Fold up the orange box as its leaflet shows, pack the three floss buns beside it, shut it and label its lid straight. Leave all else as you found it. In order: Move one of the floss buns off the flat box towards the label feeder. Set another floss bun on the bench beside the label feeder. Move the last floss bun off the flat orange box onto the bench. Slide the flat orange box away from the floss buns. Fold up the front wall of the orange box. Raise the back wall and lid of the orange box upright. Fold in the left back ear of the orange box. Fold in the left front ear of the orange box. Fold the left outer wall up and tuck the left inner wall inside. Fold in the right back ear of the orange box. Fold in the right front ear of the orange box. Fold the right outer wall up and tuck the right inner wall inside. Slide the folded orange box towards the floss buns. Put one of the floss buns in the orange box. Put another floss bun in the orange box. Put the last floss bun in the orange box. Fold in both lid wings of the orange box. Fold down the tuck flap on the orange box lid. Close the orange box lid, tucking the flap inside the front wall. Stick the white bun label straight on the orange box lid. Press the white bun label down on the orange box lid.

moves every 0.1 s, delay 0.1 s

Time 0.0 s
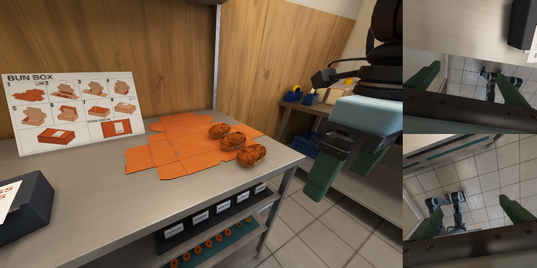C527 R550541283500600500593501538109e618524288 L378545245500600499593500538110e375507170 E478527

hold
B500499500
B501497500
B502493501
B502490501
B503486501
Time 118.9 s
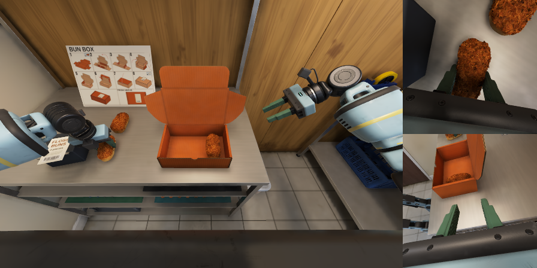C549 R558583340420560500500500600043e619570267 L399619327494598520595500531046e361555252 E500550

L500502500
L501493498
L502475496
L502471496
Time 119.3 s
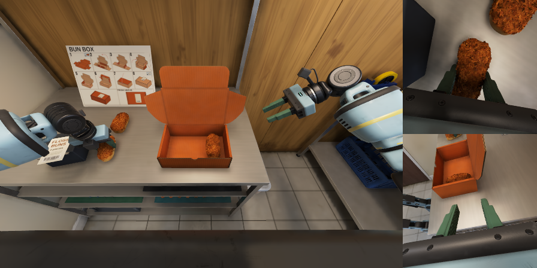C549 R558583340420560500500500600043e619570267 L399615326494598520595500530046e361554251 E500550

L500483498
L500496499
Le500496501
hold
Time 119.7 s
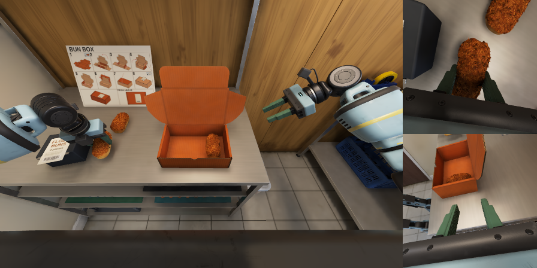C549 R558583340420560500500500600043e619570267 L399611326494598520595500531046e360552251 E500550

hold
hold
L518481501
L538463501
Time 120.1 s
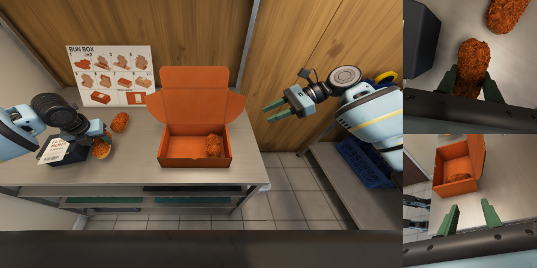C549 R558583340420560500500500600043e619570267 L400610326493598519595500531046e361552252 E500550

L550460501500501500500
L552471501500503500500
L557483501500505500500e523498534
L562494501500506500500e529500537
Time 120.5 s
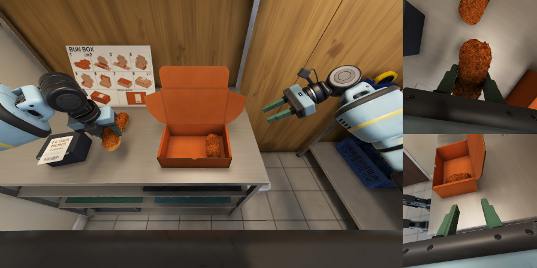C549 R558583340420560500500500600043e619570267 L421595326494598521596500528046e369550266 E500550

L563500501499507500500e533503537
L565500501499508499500e538504537
L564500501500508499500e542504535
L565499501501507500500e545503533
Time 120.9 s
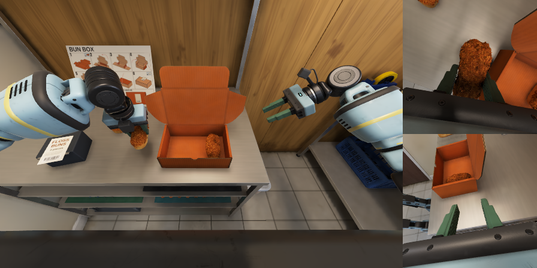C549 R558584340420560500500500600043e619570267 L448595326496598520599500517046e385552281 E500550

L564500501500507500500e548501530
L564500501500508500500e550501526
L564500501500508499500e551500522
L561503501500507499500e551501518
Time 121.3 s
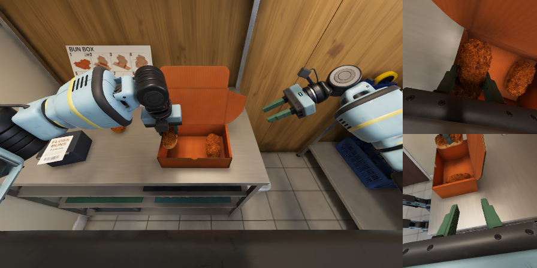C549 R558584340420560500500500600043e619570267 L476595327498598521600501506046e407552293 E500550

L544513501500505500500
L527526500501503500500
L512538500
L503543500
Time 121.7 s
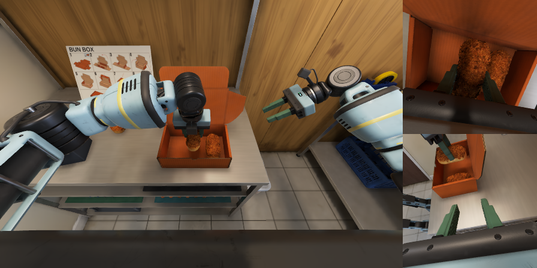C549 R558584340420560500500500600043e619570267 L493603327500598521600500500046e419557296 E500550

L499541500
L499533500500501500519e499514497
L499519500
L500505500
